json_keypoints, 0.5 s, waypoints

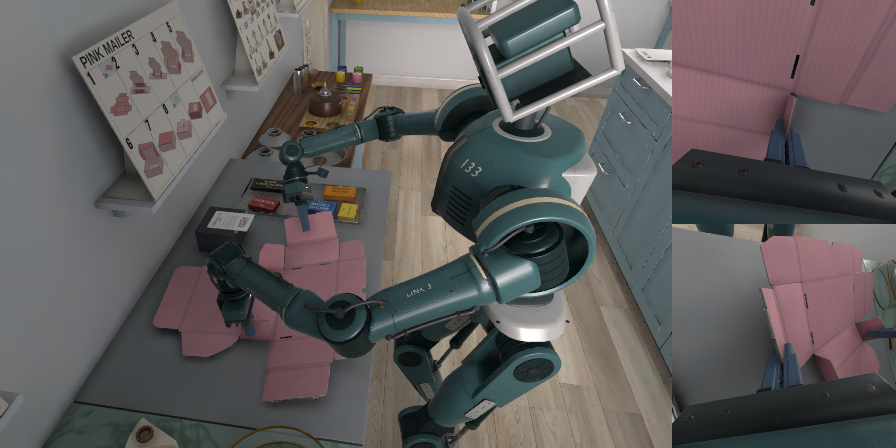R 451 -218 75, -24 62 -75, 18 79 59, 2. L 551 110 42, -11 0 -99, 1 100 -1, 2. Base. Camera 338 769 869, 2 -78 -62, -100 -3 0
{"right": {"points": [479.3, -292.3, 164.5, 448.7, -226.8, 68.1, 452.6, -209.4, 81.2]}, "left": {"points": [563.9, 111.0, 161.5, 550.6, 121.5, 42.2, 550.5, 99.4, 42.3]}, "base": [0.0, 0.0, 0.000]}

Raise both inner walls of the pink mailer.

{"right": {"points": [479.2, -293.6, 164.3, 448.6, -228.2, 67.9, 452.2, -212.1, 79.9]}, "left": {"points": [515.9, 137.3, 175.9, 501.9, 167.1, 53.8, 501.9, 87.5, 60.4]}, "base": [-0.2, 0.0, 0.000]}
